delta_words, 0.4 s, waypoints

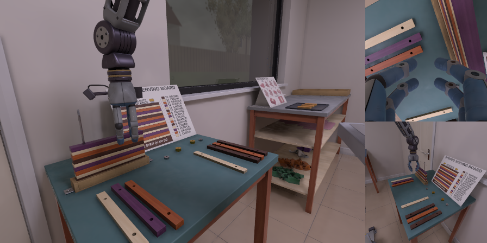R -163 148 480, 0 100 0, -37 0 93, 26, tips 19 -21 147, 18 21 147, -18 21 146, -18 -21 147. Base. Camera 1132, -1 23 97, 100 4 0

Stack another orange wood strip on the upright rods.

R right 26 down 28 near 36 cw 29 open 1t500500500i500500500m500500500r500501499 B500500500
